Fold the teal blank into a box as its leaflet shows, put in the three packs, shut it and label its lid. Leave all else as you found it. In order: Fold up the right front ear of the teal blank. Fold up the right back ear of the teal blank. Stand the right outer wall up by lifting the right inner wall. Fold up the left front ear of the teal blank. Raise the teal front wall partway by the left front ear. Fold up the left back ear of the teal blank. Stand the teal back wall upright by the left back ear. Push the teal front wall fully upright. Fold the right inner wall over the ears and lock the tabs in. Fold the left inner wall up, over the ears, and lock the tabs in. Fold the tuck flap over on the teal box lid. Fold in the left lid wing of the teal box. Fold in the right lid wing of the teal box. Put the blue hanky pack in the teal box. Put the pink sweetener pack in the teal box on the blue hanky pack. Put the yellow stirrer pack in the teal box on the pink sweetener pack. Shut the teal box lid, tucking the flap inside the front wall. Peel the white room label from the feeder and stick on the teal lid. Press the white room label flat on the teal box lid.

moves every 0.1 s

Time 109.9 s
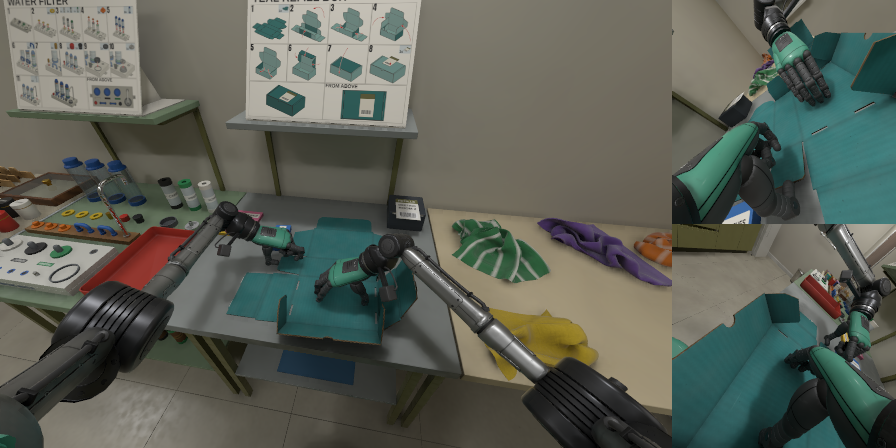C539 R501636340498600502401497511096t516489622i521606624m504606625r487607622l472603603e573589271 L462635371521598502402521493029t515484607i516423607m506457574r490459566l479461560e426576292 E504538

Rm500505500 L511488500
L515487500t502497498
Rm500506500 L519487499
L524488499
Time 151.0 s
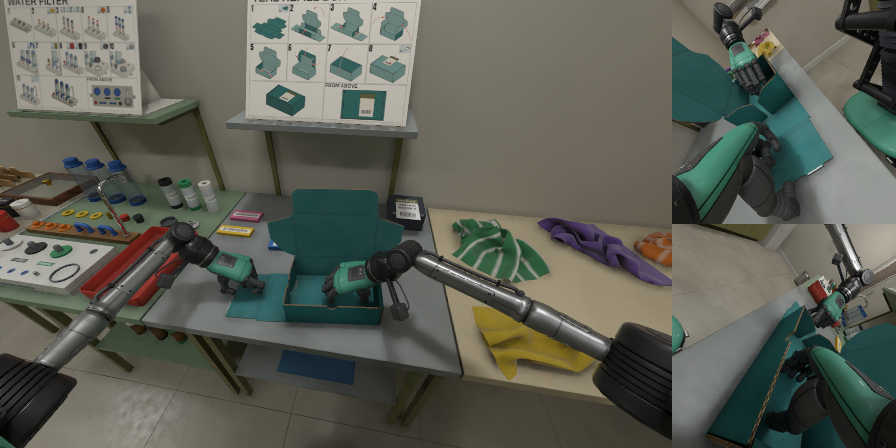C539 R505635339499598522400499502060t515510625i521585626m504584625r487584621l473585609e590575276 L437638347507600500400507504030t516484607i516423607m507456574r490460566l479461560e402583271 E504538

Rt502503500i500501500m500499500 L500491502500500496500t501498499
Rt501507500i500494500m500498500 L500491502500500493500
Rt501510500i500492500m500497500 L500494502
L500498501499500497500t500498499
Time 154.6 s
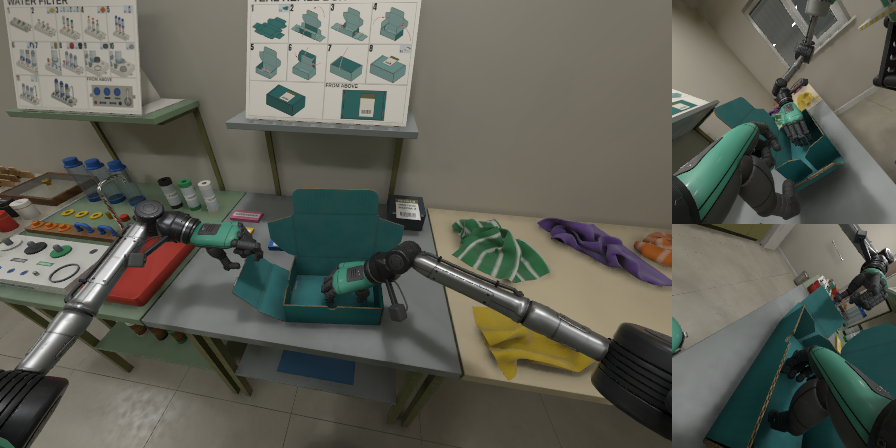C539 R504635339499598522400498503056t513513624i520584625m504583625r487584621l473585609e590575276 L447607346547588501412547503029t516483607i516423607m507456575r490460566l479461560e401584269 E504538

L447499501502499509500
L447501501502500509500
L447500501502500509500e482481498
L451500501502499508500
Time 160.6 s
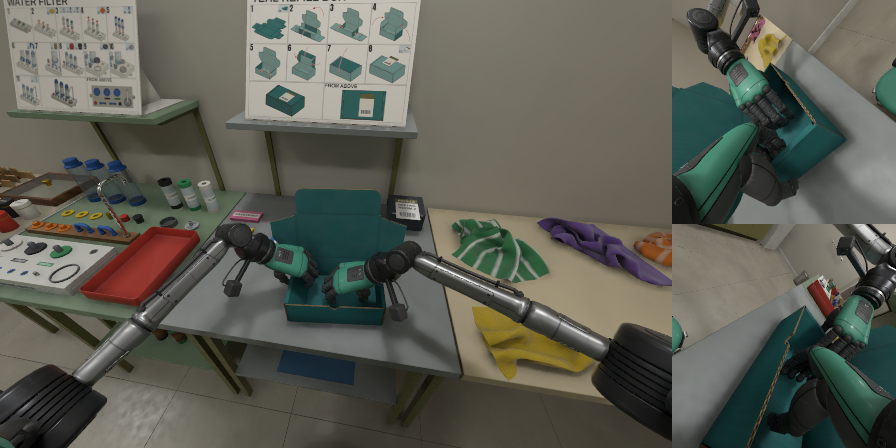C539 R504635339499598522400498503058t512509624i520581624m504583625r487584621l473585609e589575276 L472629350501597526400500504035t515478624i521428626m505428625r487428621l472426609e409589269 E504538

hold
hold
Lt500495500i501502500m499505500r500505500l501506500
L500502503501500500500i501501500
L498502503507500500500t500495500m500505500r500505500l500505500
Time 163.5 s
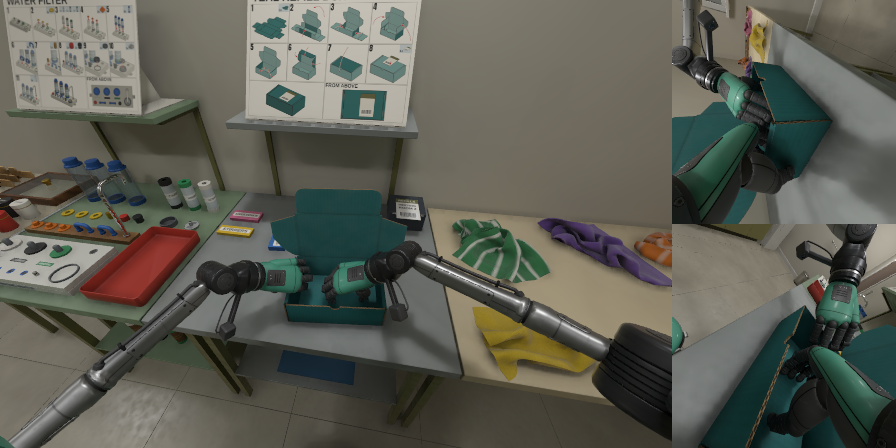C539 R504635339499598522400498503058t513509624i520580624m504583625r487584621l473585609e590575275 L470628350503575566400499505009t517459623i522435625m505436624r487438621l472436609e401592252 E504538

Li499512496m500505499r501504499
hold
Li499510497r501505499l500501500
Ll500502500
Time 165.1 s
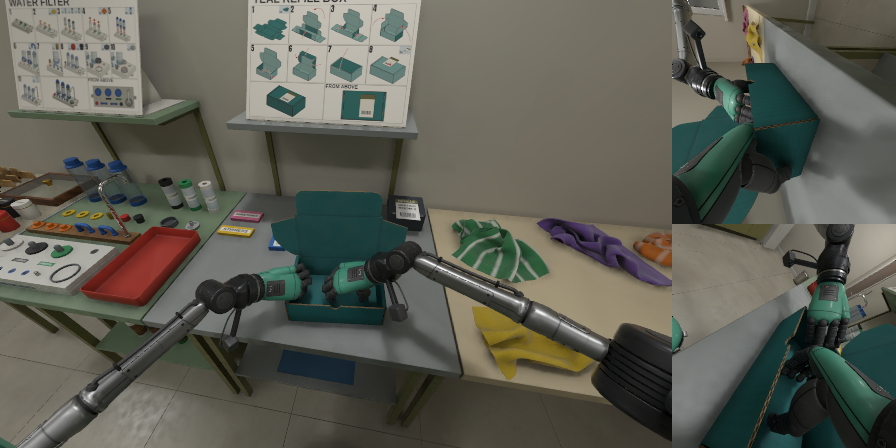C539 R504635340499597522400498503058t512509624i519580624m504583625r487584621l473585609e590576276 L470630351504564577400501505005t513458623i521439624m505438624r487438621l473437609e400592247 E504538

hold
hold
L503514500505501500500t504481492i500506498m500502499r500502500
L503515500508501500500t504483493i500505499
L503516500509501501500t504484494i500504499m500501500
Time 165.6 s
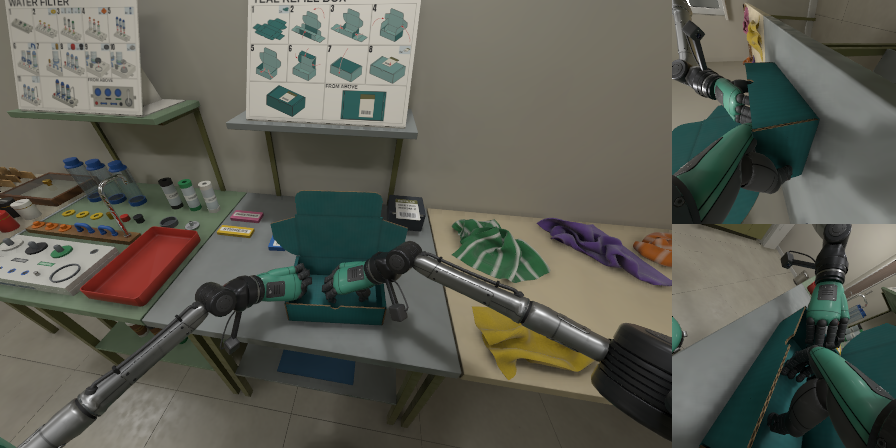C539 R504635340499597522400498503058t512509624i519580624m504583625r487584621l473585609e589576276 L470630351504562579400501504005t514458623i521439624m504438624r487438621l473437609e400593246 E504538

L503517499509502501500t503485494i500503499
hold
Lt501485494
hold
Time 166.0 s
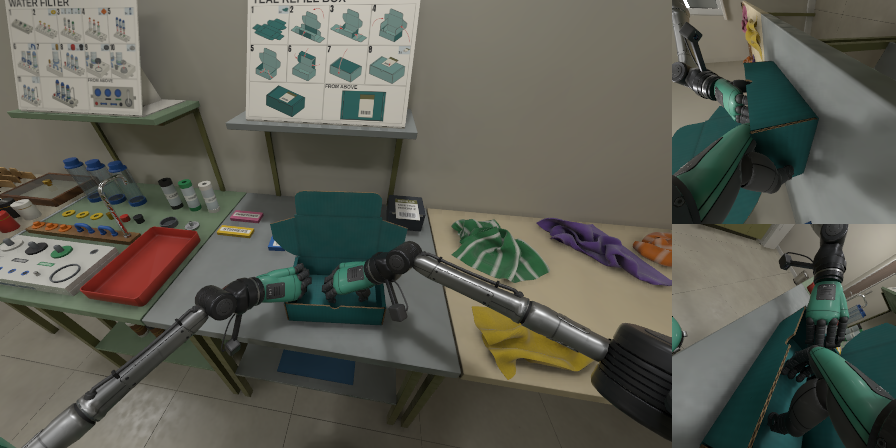C539 R504635340499597522400498503058t512509624i519581624m504583625r487584621l473585609e589576276 L469629351504559581400501504006t516459623i521439624m504438624r487438622l473437609e400593245 E504538

Lt501486494
Lt501489496i500502499
L503515499t500496499i500501500m500500499r500501500
L503512499504502501500t500501500i500499500m500499500r500499500l500499500
L503508500500502501500t500501500i500498500m500498500r500498500l500498500
L502503500497502501500t500501500m500497501r500497500l500497500
L501498501493501501500t501500499i500497500m500497500r500497500l500497500
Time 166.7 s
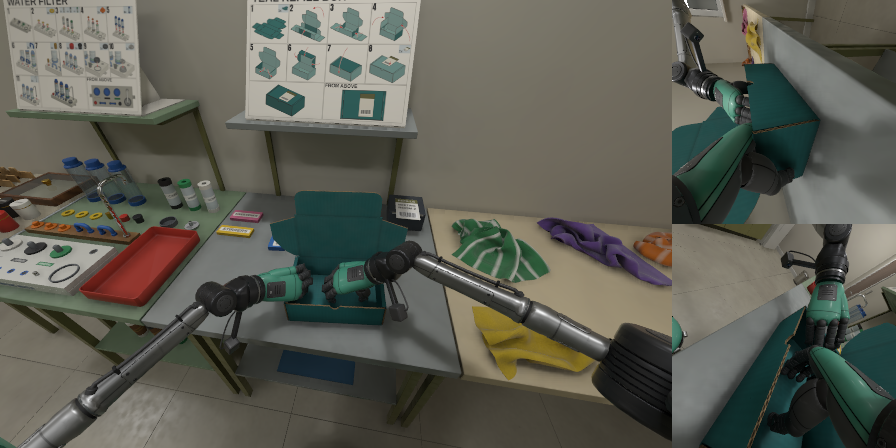C539 R504635339499598522400498503058t512509624i520581624m504583625r487584621l473585609e589575276 L470630350504562578400500505011t515463624i521437624m504436624r487436622l473435609e399592246 E504538

L501492502489500500500t501506500i500494501m500494501r500494500l500494500
L500480500486500499500t500517499i500487501m500489500r500490500l500490500
L499468496483501498500t500525499i500482501m500485501r500489500l500486500
L499463494481501497500t500522500i500480501m500484501r501488500l500485500
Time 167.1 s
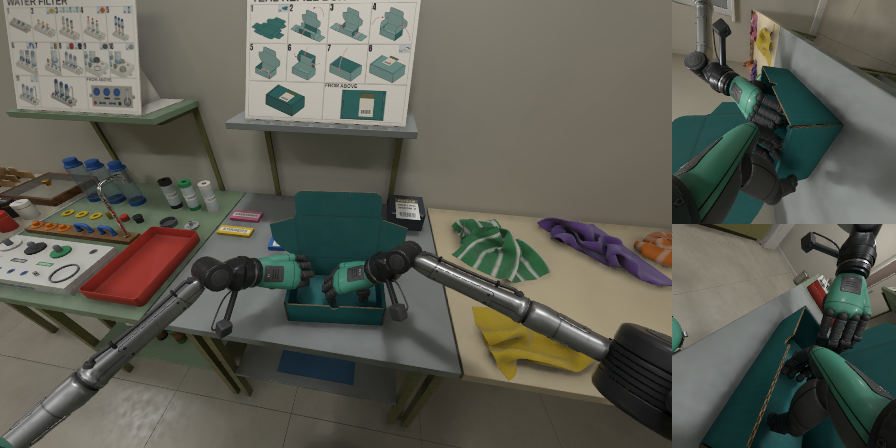C539 R504635339499598522400498503058t512509624i520581624m504583625r487584621l473585609e589575276 L470621348506577564400503506039t515478624i521424625m504425625r487426622l473424610e398590253 E504538

L498462495480501496500t500518500i500481500m500482500r501486501l500484499
L497462497480501496500t499512501i500487500m500486500r500485500l500488498
L496462498481501496500i500495500m500493500
L491458502484500492500t500503500i500501500m499500500l500498499e503491520
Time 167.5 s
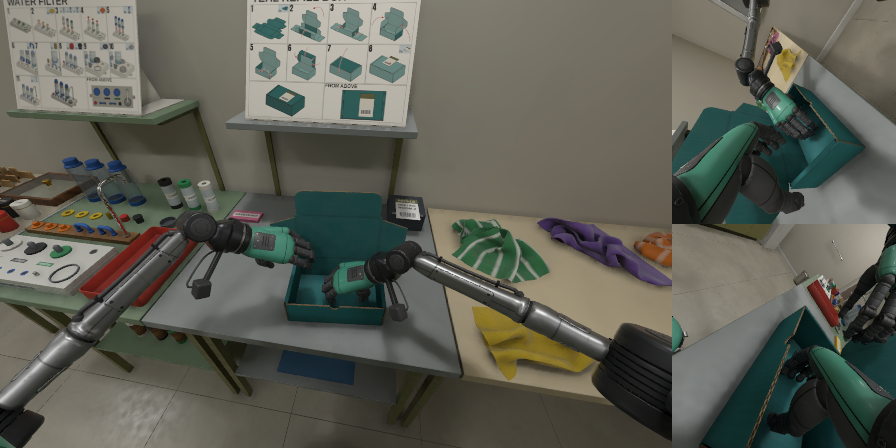C539 R504635339499598522400498503058t512509624i520581624m504583625r487584621l473585609e589575276 L470605345512591540401510506077t515497624i521405626m504406625r488409622l473409608e397584263 E504538

L486454505486500487500i500503500m500502500
L484453507487500484500
L483453510488499484500i500501500
L485455512488499485500
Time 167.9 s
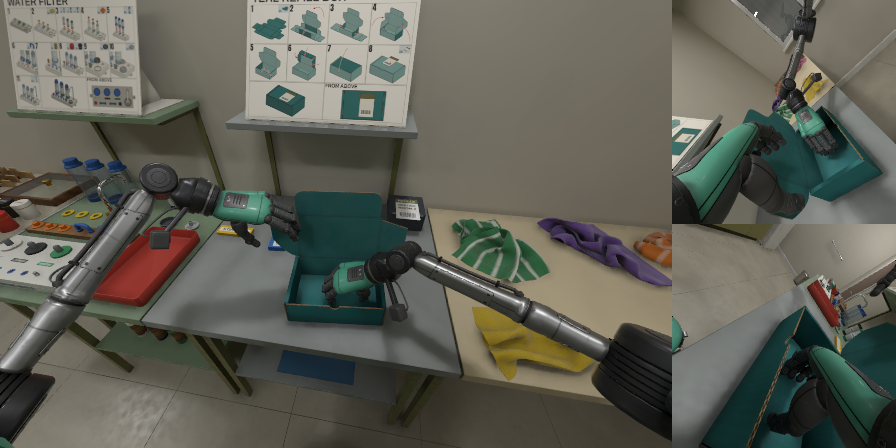C539 R504635339499598522400498503058t512509624i520581624m504583625r487584621l473585609e589575276 L464584347532592523405532501075t515498624i521408625m504408625r487408622l473410609e398581270 E504538

L488458513488499485500
L494469514492494487500
L500482514496489489500
L505491513499485491500
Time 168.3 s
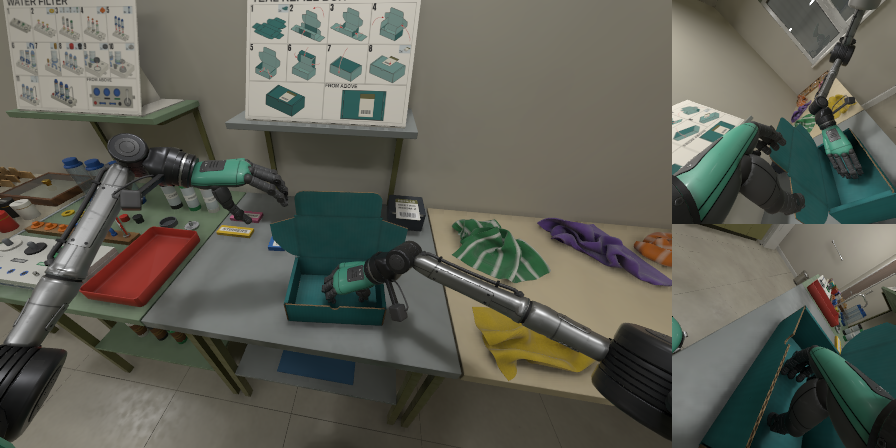C539 R504635339499598522400498503058t512509624i520581624m504583625r487584621l473585609e589575276 L461571350547587515413548492075t515498624i521408625m504408625r487408622l473410609e400579274 E504538

L507493513501483492500
L508496514502482493500
L510498515502482493500
L511498515502482492500
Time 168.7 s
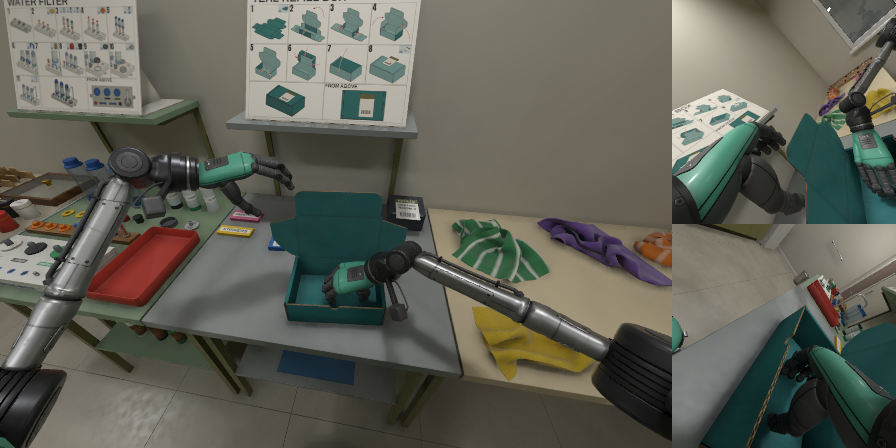C539 R504635339499598522400498503058t512509624i520581624m504583625r487584621l473585609e589575276 L465567357551580530425559469075t515498624i521408625m504408625r487408622l473410609e401584269 E504538

L512498516502482492500
L512500515501482493500
L512502514501482493500
L514509512502485494500
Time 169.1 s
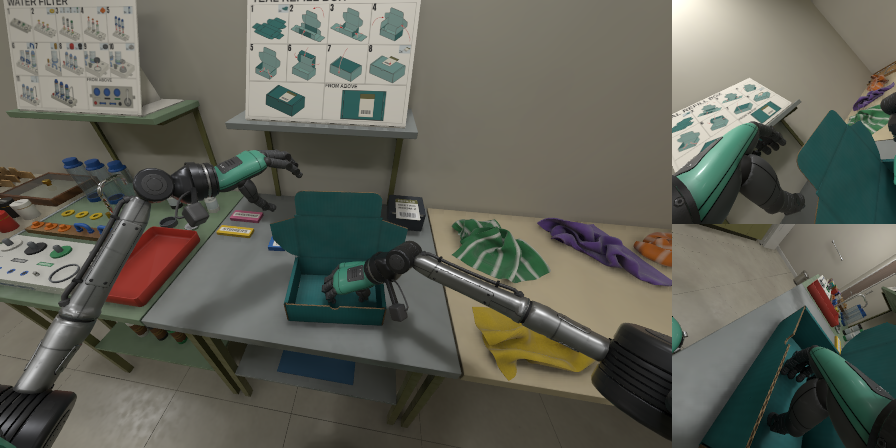C539 R504635339499598522400498503058t512509624i520581624m504583625r487584621l473585609e589575276 L470566363550574545443567453075t515498624i521408625m504408625r487408622l473410609e404589265 E504538

L518517511502489495500
L521528507
L520535503
L512525502
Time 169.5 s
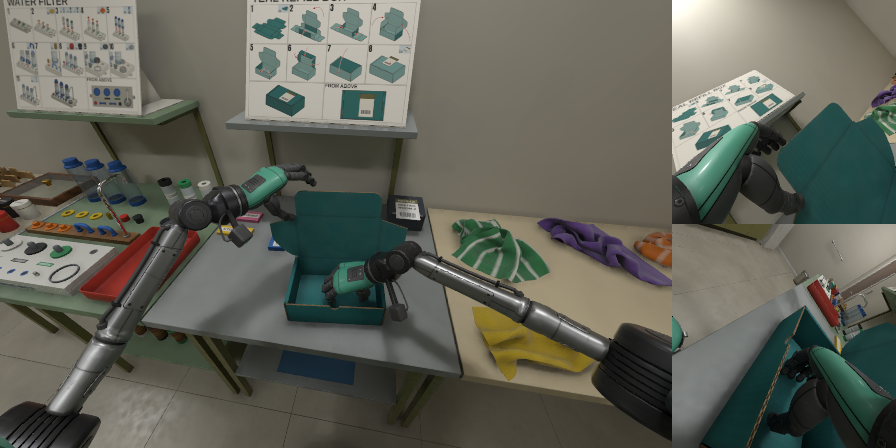C539 R504635339499598522400498503058t512509624i520581624m504583625r487584621l473585609e589575276 L478577365548571551451570449075t515498624i521408625m504408625r487408622l473410609e410594261 E504538

L504510502
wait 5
L499501502
hold
hold
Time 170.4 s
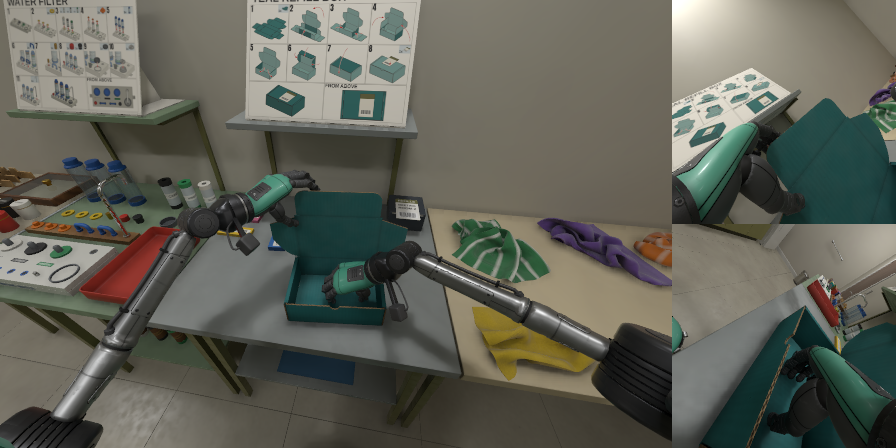C539 R504635339499598522400498503058t512509624i520581624m504583625r487584621l473585609e589575276 L479579365548571551451570449075t515498624i521408626m504408625r487408622l473410609e411595260 E504538

hold
L501501502499507500500
L502501501499515500500
L501501501500518500500
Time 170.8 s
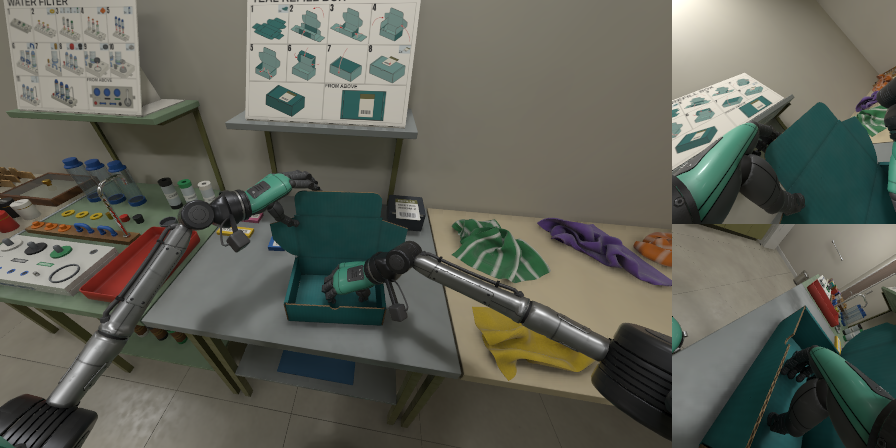C539 R504635339499598522400498503058t512509624i520581624m504583625r487584621l473585609e589575276 L480579365555571544444570456075t515498624i521408626m504408625r487408622l473410609e408593263 E504538

L501501501500519499500
L502501501500519499500
L502501501500519499500
L503501501500518500500
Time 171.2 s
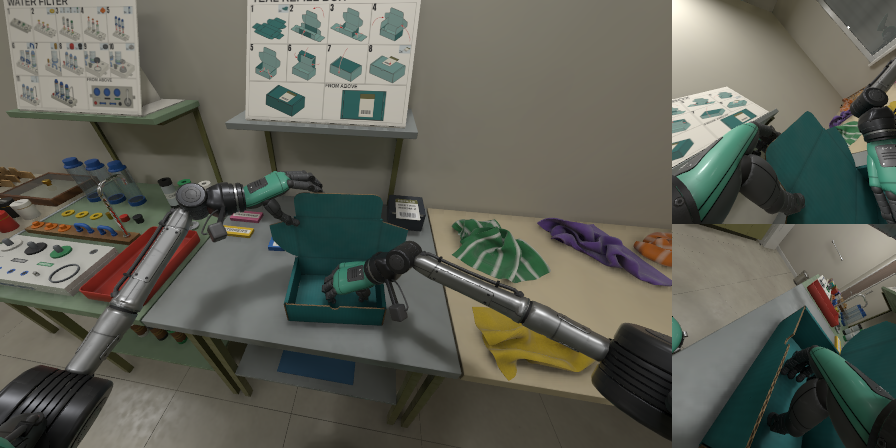C539 R504635339499598522400498503058t512509624i520581624m504583625r487584621l473585609e589575276 L481579364565570528435571473075t515498624i521408625m504408625r487408622l473410609e410589271 E504538

L503501501499518500500
L503501501499519500500
L503501502500519500500
L502501501501517501500
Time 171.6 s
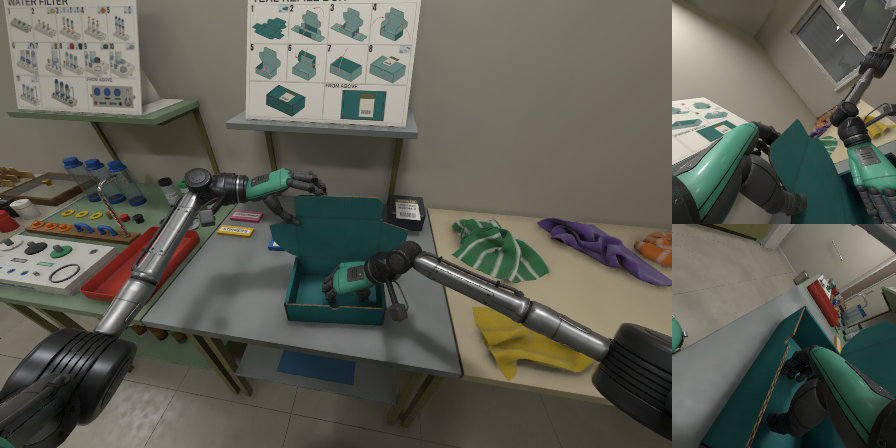C539 R504635339499598522400498503058t512509624i520581624m504583625r487584621l473585609e589575276 L483579362570570509430571492077t518500624i520408625m504408625r487408622l473410609e415584281 E504538

L502501499503516502500t497499501i501500500
L502501498503516503500t495498501
L503501498504516503500i502500500
L503503497507513504500t494499500
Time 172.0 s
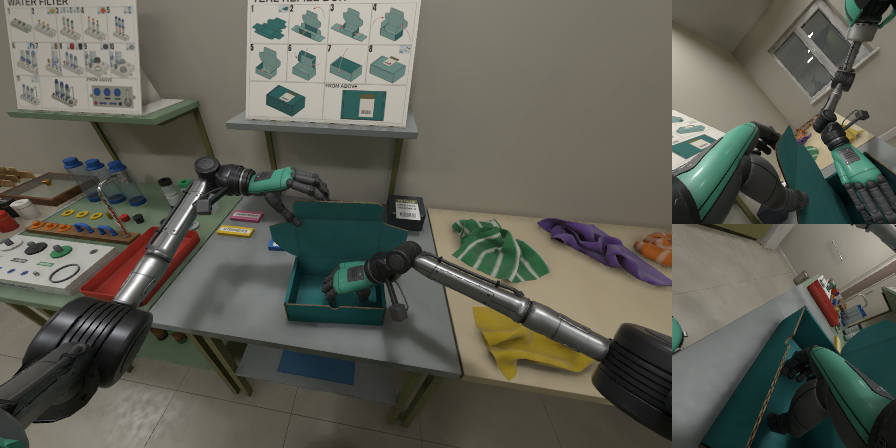C539 R504635339499598522400498503058t512509624i520581624m504583625r487584621l473585609e589575276 L483579360569573497428568511075t521498625i519409625m504408625r487408622l473410609e419578288 E504538

L503504496511511505500t494496500i502502500m500501500
L503504496513510506500t495491500i501504500m500503500
L503505496514510506500t495490500
L503507495514508506500t494493500
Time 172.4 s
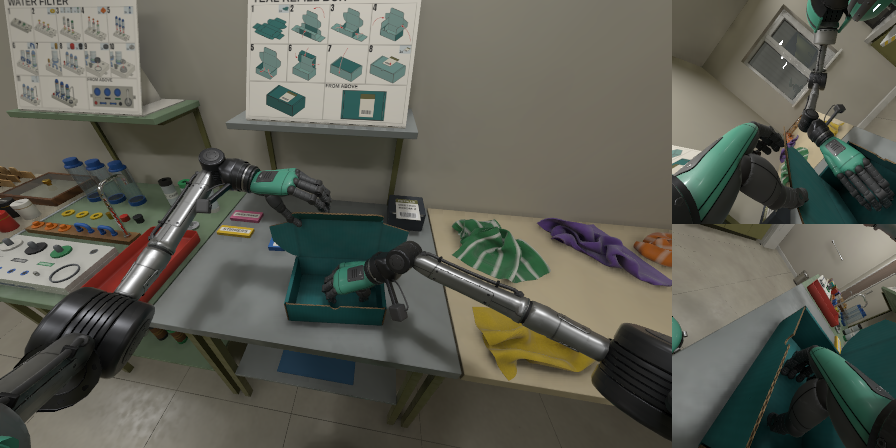C539 R504635340499598522400498503058t512509624i520580624m504583625r487584621l473585609e590575276 L483580358563578502426559532069t522494625i518410625m504411625r487408622l473409609e420576290 E504538

L503508496515505505500t494496500m500502500r500507500l499504501
L503509496515504504500t494499500m500501500
L503510496516503504500m500501500r500507500l500504500
L503511497517500505500m500501500r500504500l500500499
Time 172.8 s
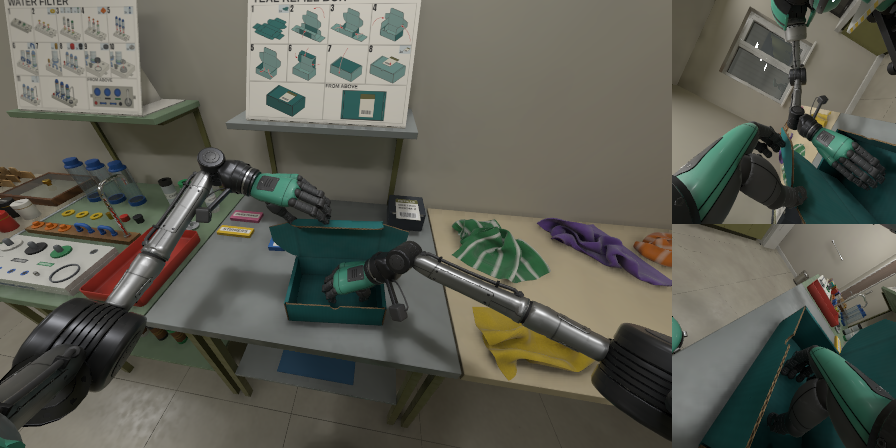C539 R504635340499598522400498503058t512509624i520581624m504583625r487584621l473585609e590575276 L484582355560579515425548546066t521492625i519411625m504412625r487415622l473417611e418578288 E504538

L503512498517498505500t494502500l499498498
L504513498517497504500t495502499i502502500
L504513498518496504500i502501500
L505513499518494504500
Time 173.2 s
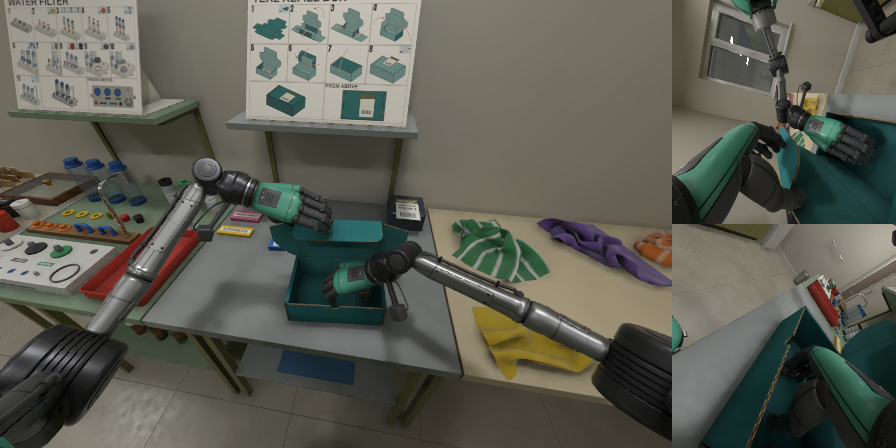C539 R504635340499598522400498503058t512509624i520580624m504583625r487584621l473585609e590575276 L484586354554575540420529553066t519493624i520413625m504413625r487417622l472415609e413583281 E504538

L505513500518493504500t496502500
L505513501518492504500e487510478
L506513501517492504500
L506512502515491506500
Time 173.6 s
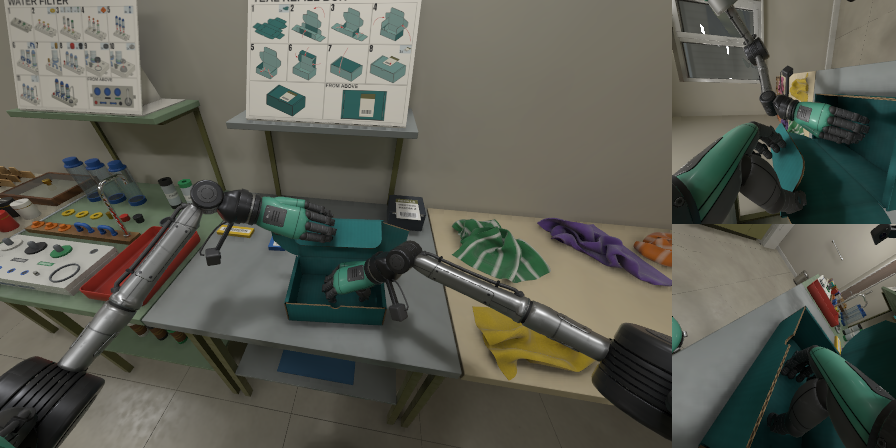C539 R504635340499598522400498503058t512509624i519580624m504583625r487584621l473585609e590575276 L485589354544565562413512548070t518497624i520412625m504413625r487417622l472415609e408587272 E504538

L507510503513490508500
L507509504512490508500
L507507504511491508500
L506505503507494505500
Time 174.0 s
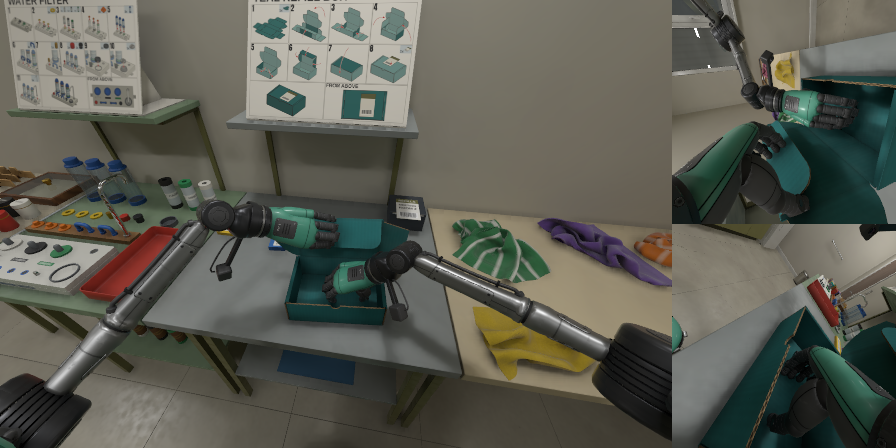C539 R505635340499598522400498503058t512508624i519580624m504583625r487584621l473585609e590575276 L486591355530558575408498539075t520502624i520412625m504413625r487417622l472415609e406589267 E504538

L505503502503497503500
Lm500499500
hold
hold
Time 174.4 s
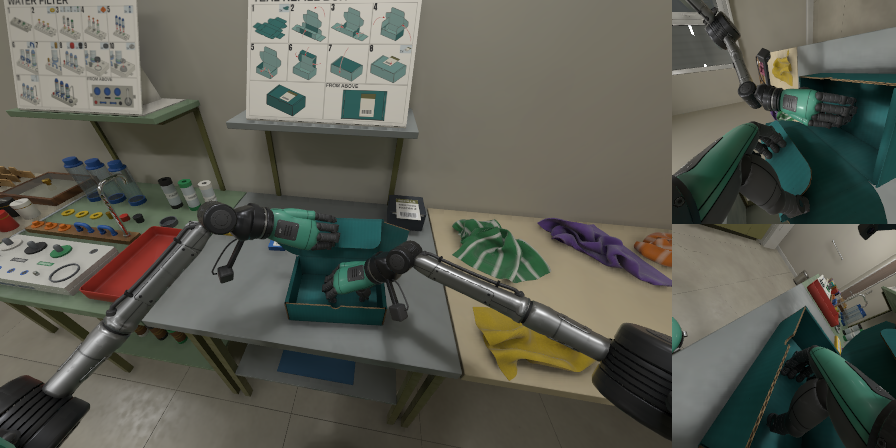C539 R505635339499598522400498503058t512508624i519580624m504583625r487584621l473585609e590575276 L486592355528557577407496537076t519503624i520412625m504413625r487417622l472415609e406589266 E504538

L500498501494503499500
L496494500487506496500
L493491501485508495500
L492491501485509495500
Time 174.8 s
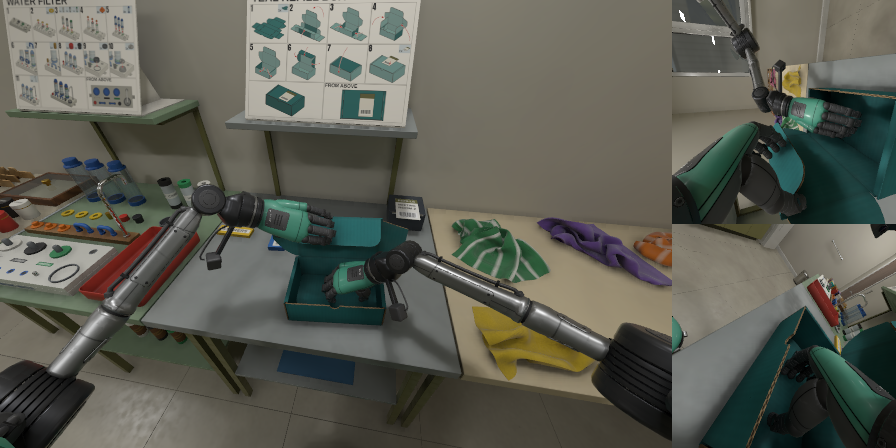C539 R504635339499598522400498503058t512509624i519581624m504583625r487584621l473585609e589575276 L484589354539567563412509546072t516498624i520411625m504412625r487417622l472415609e406587270 E504538

L490491501485509494500
L489492501485508494500
L487492501485505495500t500501500i500498500m500497500r500491500l501495500
L484492501486501495500t500503500i500497500m500496500r500490500l501493499
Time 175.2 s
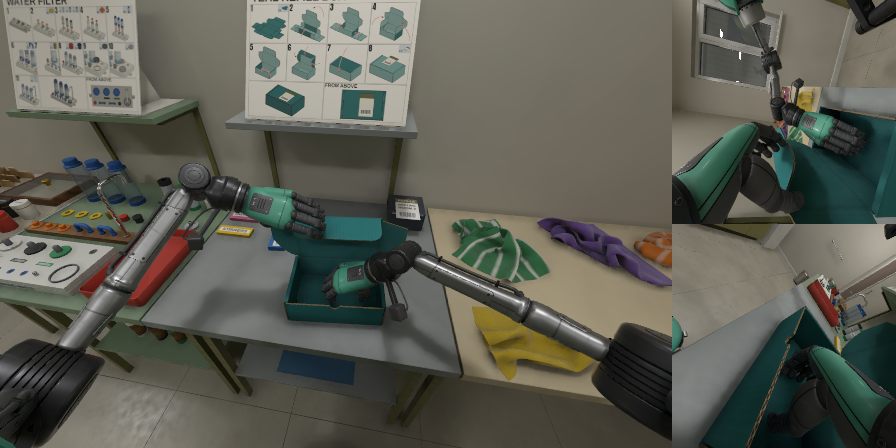C539 R504635339499598522400498503058t512509624i519581624m504583625r487584621l473585609e589575276 L479585352551575543418527551071t515496624i521410625m504410625r487412622l472411609e407583276 E504538

L478491500488494495500i501497500
L473491500490487496500i501498500l500497499
L470490499491484497500l499498499
L470492499491484497500i500501500
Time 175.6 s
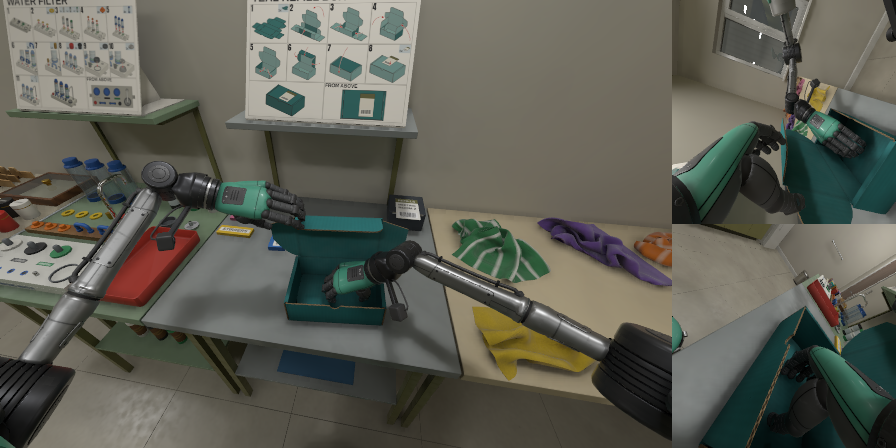C539 R504635339499598522400498503058t512509624i519581624m504583625r487584621l473585609e589575276 L467581351548578541413538530076t515499624i521407625m504408625r487407622l472407608e402583271 E504538

L469497502490485497500l500500501
L468504506490487496500l501501501
L465516513489492494500l500501500
L462529519488498492500l500499500
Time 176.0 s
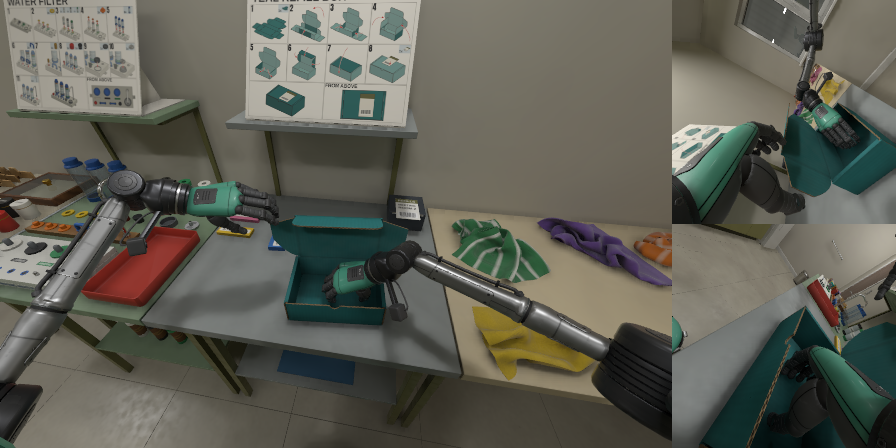C539 R504635340499598522400498503058t512509624i519581624m504583625r487584621l473585609e589575276 L453585354548580536413548510076t515499624i521408625m504408625r487407622l473409609e397582265 E504538

L462535522488500491500
L463536523488500492500
L468536525489500493500
L474534527490500493500
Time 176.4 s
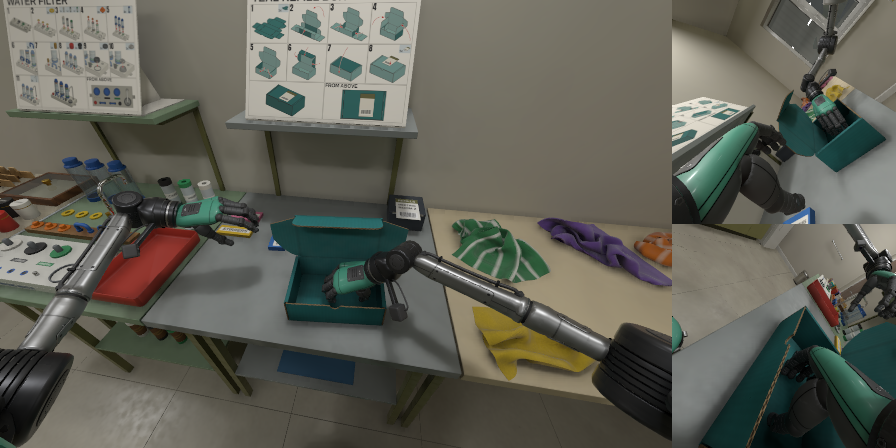C539 R504635339499598522400498503058t512509624i519581624m504583625r487584621l473585609e589575276 L438600363559578522420560501076t515499624i521408625m504408625r487407622l473407608e401581273 E504538

L495526530493500496500
L518517532
L535509522
L541503506
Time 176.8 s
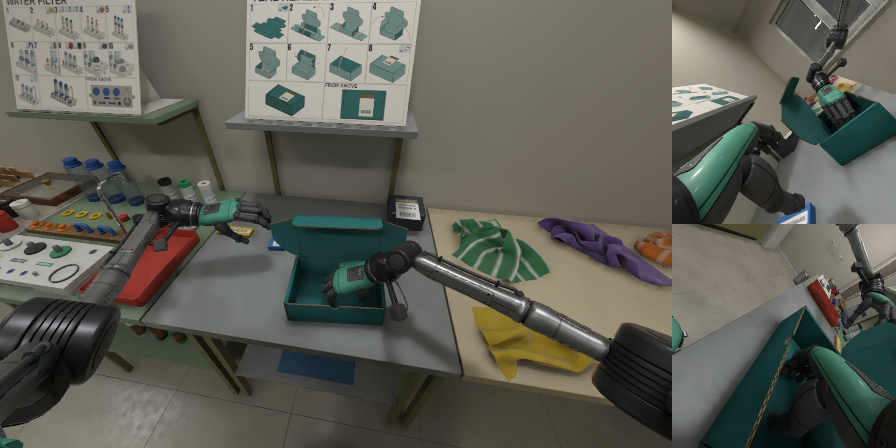C539 R504635339499598522400498503058t513509624i520581624m504583625r487584621l473585609e589575275 L446606372561577519422562498076t515499624i521408625m504408625r487407622l473407608e411575287 E504538

L528501491500499501500
L509501482
L499501478
L499501476e485513473
